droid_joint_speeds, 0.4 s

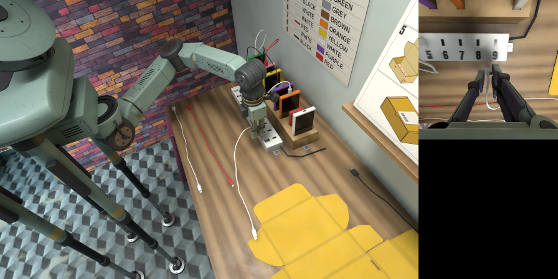R joints -40 101 81 104 77 96 -67, 695 -113 92, 0 0 -100, 1 -100 0, 14. Torso joints 596. Base. Camera 497 -696 798, 3 66 -75, 94 -28 -20

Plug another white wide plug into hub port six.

[-0.06, 0.05, -0.09, -0.16, -0.07, 0.13, 1.24, 0.95, -0.001, 0.000, 0.000, 0.000]
